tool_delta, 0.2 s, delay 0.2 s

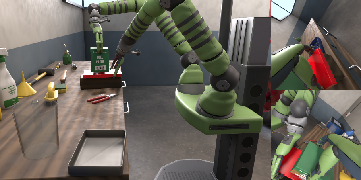R -208 155 1306, 0 100 0, 20 0 -98, 95, tips 15 -11 145, 23 99 144, 6 99 143. L -131 292 1311, -41 91 -6, 18 2 -98, 118, tips 14 26 141, 23 -115 140, 6 -116 140. Camera 374, 0 29 96, 100 0 0

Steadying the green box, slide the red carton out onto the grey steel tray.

R501500498500500500485t501526503i499481500m500490499 L550529474500500500493t502478506i499517503m500510501
